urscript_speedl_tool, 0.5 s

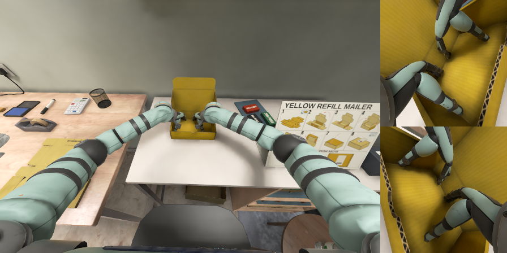R 46 555 472, 1 100 0, -44 0 90, 81, tips 13 -10 103, 18 89 104, 4 89 105. L -57 554 475, 0 100 0, -49 0 -87, 81, tips 13 11 103, 18 -89 104, 3 -89 105. Base. Head 1 47. Camera 574, 0 77 64, 100 0 0

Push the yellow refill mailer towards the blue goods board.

speedl(in_tool([0.000, 0.002, 0.001, 0.00, 0.00, 0.00]), a=5) # right
rq_move(1) # right
set_thumb([0.000, 0.000, 0.000]) # right
set_index([0.000, 0.000, 0.000]) # right
set_middle([0.000, 0.000, 0.000]) # right
speedl(in_tool([-0.001, -0.001, 0.001, 0.00, 0.00, 0.00]), a=5) # left
rq_move(1) # left
set_thumb([0.000, 0.000, 0.000]) # left
set_index([0.000, 0.000, 0.000]) # left
set_middle([0.000, 0.000, 0.000]) # left
set_base([0.039, 0.002, 0.000])
set_head([0.00, 0.00])
